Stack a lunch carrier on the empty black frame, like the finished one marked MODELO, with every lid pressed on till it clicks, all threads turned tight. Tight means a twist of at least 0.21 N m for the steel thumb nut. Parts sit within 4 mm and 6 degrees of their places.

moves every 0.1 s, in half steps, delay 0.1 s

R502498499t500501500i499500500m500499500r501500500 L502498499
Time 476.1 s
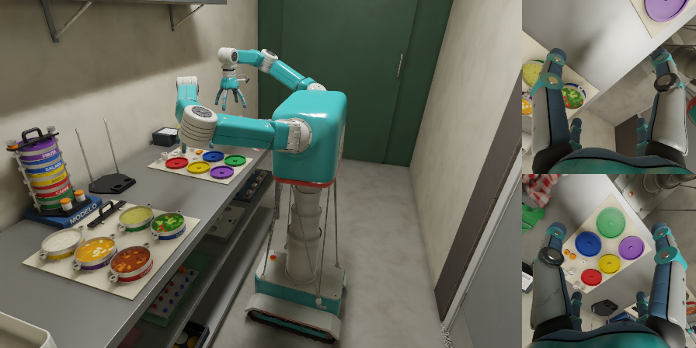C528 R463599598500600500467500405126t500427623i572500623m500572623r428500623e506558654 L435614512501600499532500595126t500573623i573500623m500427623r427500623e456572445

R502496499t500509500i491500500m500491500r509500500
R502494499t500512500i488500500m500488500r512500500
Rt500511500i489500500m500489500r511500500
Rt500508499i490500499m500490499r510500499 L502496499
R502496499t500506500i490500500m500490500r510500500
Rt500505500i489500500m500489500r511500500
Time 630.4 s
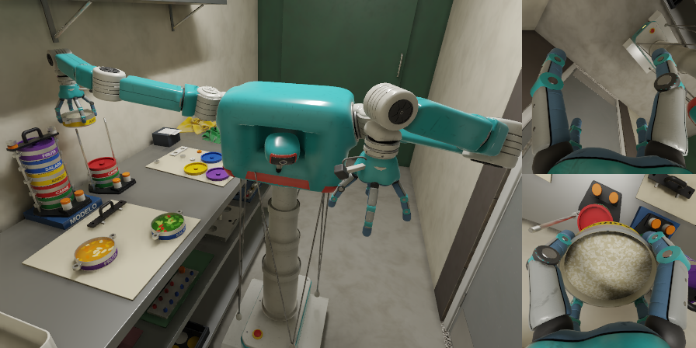C528 R320593533500600501430501429108t500438624i560500624m500560623r439500623e378553491 L555591373501600501405500532126t500573623i573500623m500427623r427500623e620561391

Ri445499488m498444488r558499488
R502496506500504500500i445499488m498444488r558499488
R503496512500508500500i445499488m498444488r558499488
R508498521498516501500i445499488m498444488r558499488
R512498528498524501500i445499488m498444488r558499488
R513498532500528500500i445499488m498444488r558499488
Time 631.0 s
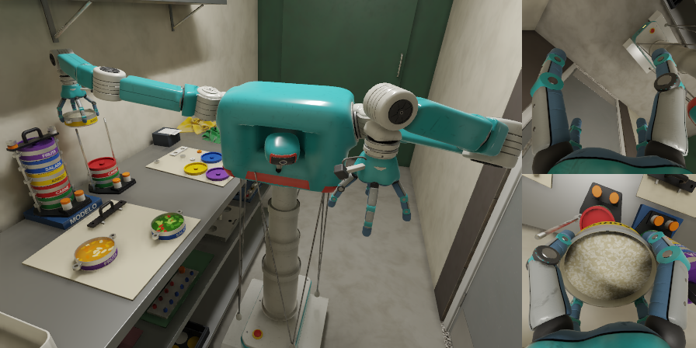C528 R321593538500600500420500440108t500438624i560500624m500560623r439500623e378553493 L555591373501600501405500532126t500573623i573500623m500427623r427500623e620561391

R511498532500530500500i445499488m498444488r558499488
R510498528498526501500t500536498i445499488m498444488r558499488
R508498521498520499500i445498488m498444488r558499488
R506500513499514498500i445498488m498444488r558498488
R505504511500510500500i445498488m498444488r558498488
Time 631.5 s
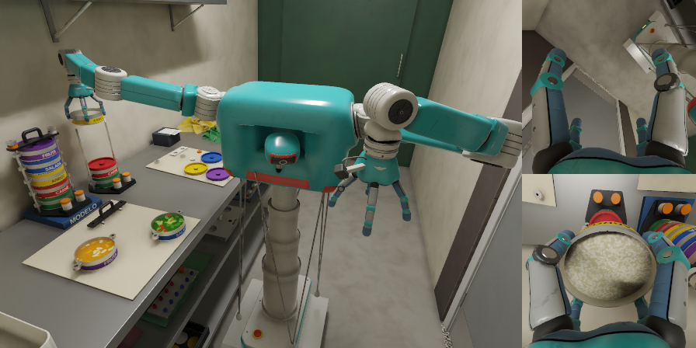C528 R323594543501600500410500456108t500438624i560500624m500560623r439500623e377554496 L555591373501600501405500532126t500573623i573500623m500427623r427500623e620561391

R505514509500508500500i445498488m497444488r558498488
R502528508i445498488m497444488r558498488e501506496
R501534504i445498488m497444488r558498488
R502528501i445498488m497444488r558498488
R502522501i445498488m497444488r558498488
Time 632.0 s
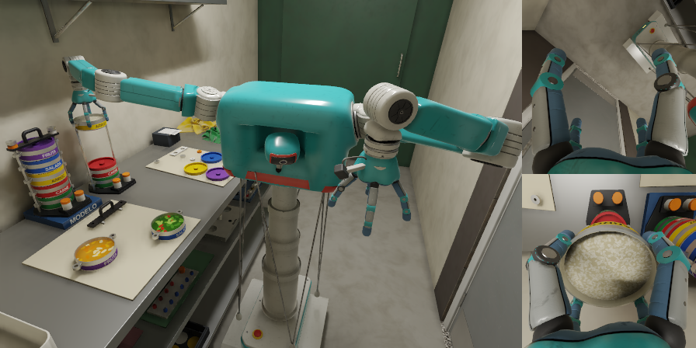C528 R324603545501600500409500459108t500438624i560500624m500560623r439500623e377556495 L555591373501600501405500532126t500573623i573500623m500427623r427500623e621561391

R501516502i445498488m497444488r558498488
R500510500i445498488m497444488r558498488
R500502500i445498488m497444488r558498488
Ri445498488m497444488r558498488
Ri445498488m497444488r558498488
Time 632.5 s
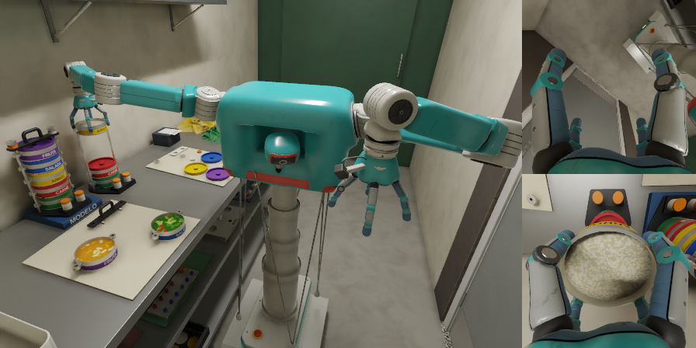C528 R324605544501600500409500459108t500438624i560500624m500560623r439500623e376557495 L555591373501600501405500532126t500573623i573500623m500427623r427500623e621561391

Ri445498488m497444488r558498488
R502504501i445498488m497444488r558498488
R502518501i445498488m497444488r558498488
R500538500i445498488m497444488r558498488
R501558502i445498488m497444488r558498488
R501574502i445498488m497444488r558498488
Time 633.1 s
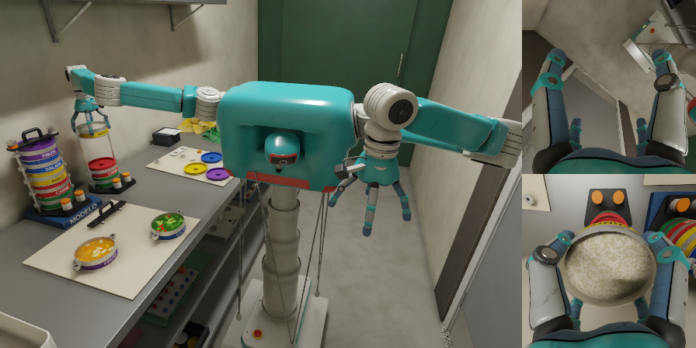C528 R324612544501600500409500459108t500438624i560500624m500560623r439500623e376561494 L555591373501600501405500532126t500573623i573500623m500427623r427500623e621561391

R500584500i445498488m497444488r558498488
R502584499502500499500i445498489m497444488r558498488e496534499
R502574501i445498489m497444488r558498488e497528503
R501558502i445498489m497444488r558498488
R501540502i445498489m497444488r558498488
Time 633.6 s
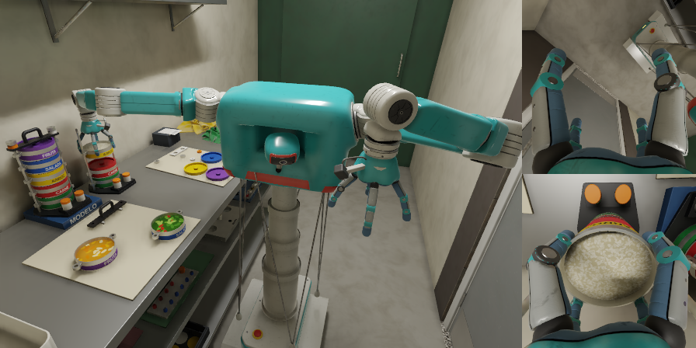C528 R324635544501600500409501459108t500438624i560500624m500560623r439500623e375570494 L555591373501600501405500532126t500573623i573500623m500427623r427500623e620561391

R500526500i445498489m497444488r558498488
R502518499i445498489m497444488r558498488
R502510499i445498489m496444488r559498488
R501502502i445498489m496444488r559498488
Ri445498489m496444488r559498488
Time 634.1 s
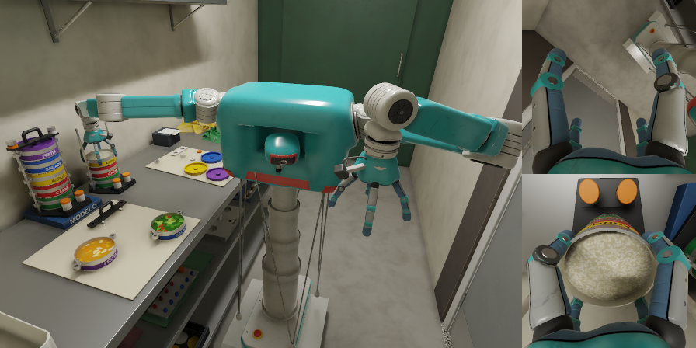C528 R324642544501600500409501458108t500438624i560500624m500560623r439500623e375573495 L555591373501600501405500532126t500573623i573500623m500427623r427500623e620561391

Ri445498489m496444488r558498488
Ri445498489m496444488r558498488
R500498500t500518502i471499500m498470500r531499500
Rt500499500i500500501m500500501r500500501
Rt500499500i501500500m500501500r499500500
Rt500498500i502500500m500502500r498500500
Rt500498500i503500500m500503500r497500500
Rt500493500i508500500m500508500r493500500
Rt500491499i510500500m500510500r491500500
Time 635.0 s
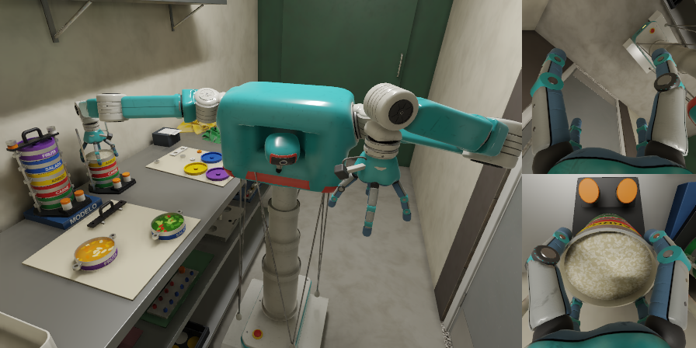C528 R324642544501600500409501459123t500431624i567500624m500568623r431500623e375573495 L555591373501600501405500532126t500573623i573500623m500427623r427500623e620561391

Rt500494500m500507500r494500500
Rt500498500
hold
R501492502
R501486502
R501472502t500509500i491500500m500492500r509500500
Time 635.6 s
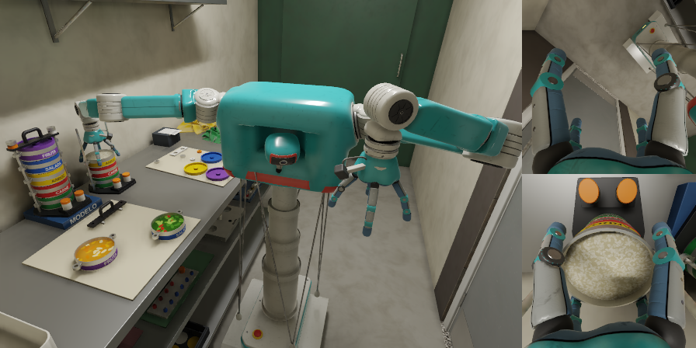C528 R324640544501600500409501458126t500427623i573500623m500573623r427500623e375573495 L555591373501600501405500532126t500573623i573500623m500427623r427500623e620561391

R501452502t500512500i488500500m500488500r512500500
R502430501i489500499r511500499
R502410501t500508499i491500499m500490499r510500499
R501398502t500506499i490500499m500490499r511500499
R501392504t500506500i489500500m500489500r513500501e504452507
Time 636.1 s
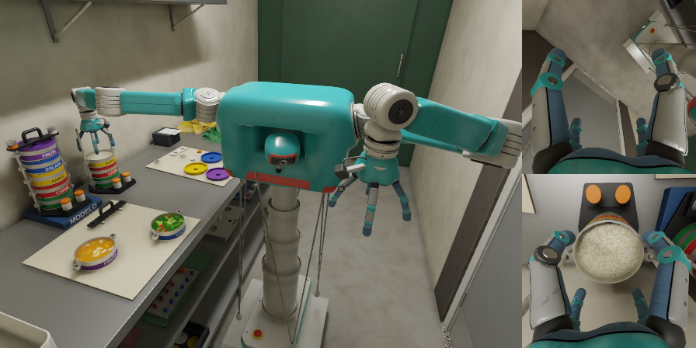C528 R324621544501600501409501459102t500442623i557500623m500557623r443500623e375564494 L555591373501600501405500532126t500573623i573500623m500427623r427500623e620561391

R501392504t500506500i488500500m500488500r513500500e505450511
R503398503t500507500i488500500m500488500r513500500
R510416505t500507500i488500500m500488500r512500500
R521440507500502500500t500508500i488500500m500488500r512500500
R539462514500504500500t500508500i488500500m500488500r512500500
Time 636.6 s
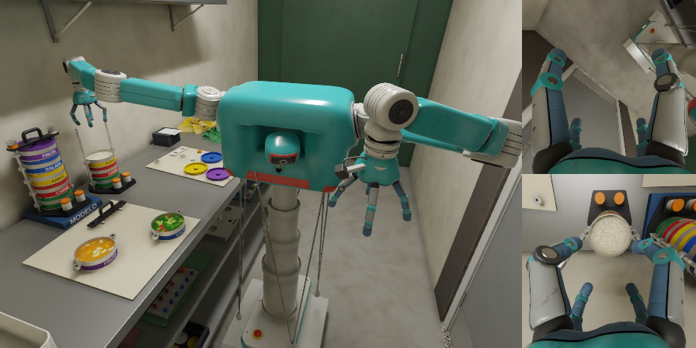C528 R325598545501600500409501459078t500450623i542500623m500542623r459500623e377554495 L555591373501600501405500532126t500573623i573500623m500427623r427500623e621561391

R562480520500506500500t500509500i488500500m500488500r512500500
R583490528500506500500t500511500i488500500m500488500r512500500
R599496532500508500500t500512500i492500500m500495500r505500500
R605498534499508498500t500512500i495500500m500494500r505500500
R607498534499508498500t500512500i496500500m500496500r503500500
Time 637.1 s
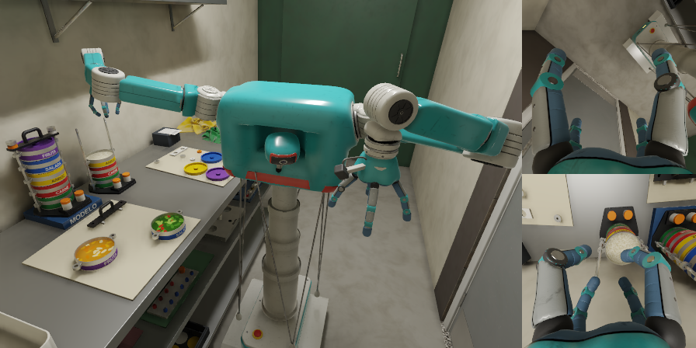C528 R346594551500600500406500465049t500466623i527500623m500528623r473500623e379553487 L555591373501600501405500532126t500573623i573500623m500427623r427500623e621561391

R605498534500510500500t500503499i492500498m500491498r508500498
R606500536500510500500t500513495i477500490m500477490r522500490
R608498536500508500500t500503499i496500499m500496499r503500499
R606498536499508498500t500513495i486500493m500486493r514500493
R605498534501510498500t500498503i512500505m500511505r489500505
